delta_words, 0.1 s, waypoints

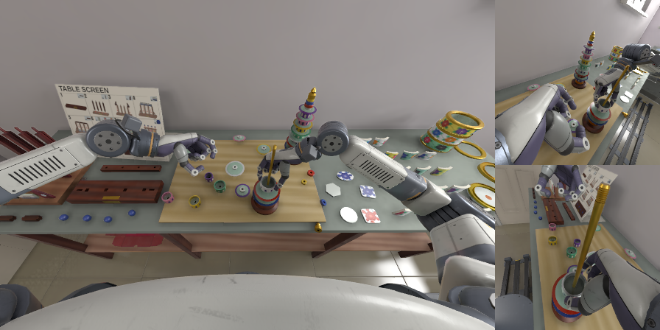R 67 449 283, -25 89 -37, -79 3 61, 29, tips 15 16 125, 16 75 125, 7 45 62, -10 43 56, -22 42 51. L -104 360 281, 66 67 -35, -47 0 -88, 20, tips 17 -22 106, 17 -71 108, 6 -44 74, -10 -40 66, -21 -39 60. Base. Head 0 52. Camera 599, 0 79 62, 100 0 0

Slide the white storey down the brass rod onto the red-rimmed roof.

R down 16 tipaway 0 close 15t501516498i502484497m500500500r500500500l500500500 L near 1 tipaway 0 open 1t500500500i500500500m500500500r500500499l500500500 B500500500
